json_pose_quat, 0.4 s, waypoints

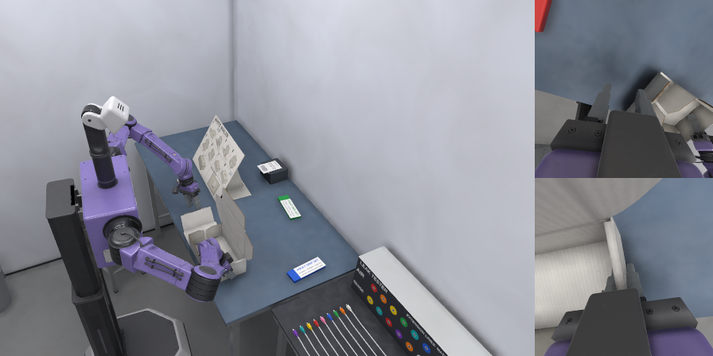R 445 -167 824, 42 5 -90, 12 -99 0, 13. L 390 239 878, 14 -25 -96, 50 -82 29, 45. Base. Camera 113 -1267 2222, 31 73 -61, 93 -36 4
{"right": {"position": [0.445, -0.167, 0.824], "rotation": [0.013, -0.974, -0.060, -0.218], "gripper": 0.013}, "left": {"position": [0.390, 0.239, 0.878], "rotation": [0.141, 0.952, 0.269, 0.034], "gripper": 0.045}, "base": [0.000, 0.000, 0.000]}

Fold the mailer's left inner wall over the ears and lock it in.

{"right": {"position": [0.446, -0.168, 0.822], "rotation": [0.019, -0.973, -0.058, -0.223], "gripper": 0.009}, "left": {"position": [0.397, 0.174, 0.850], "rotation": [0.333, 0.902, 0.257, 0.093], "gripper": 0.054}}
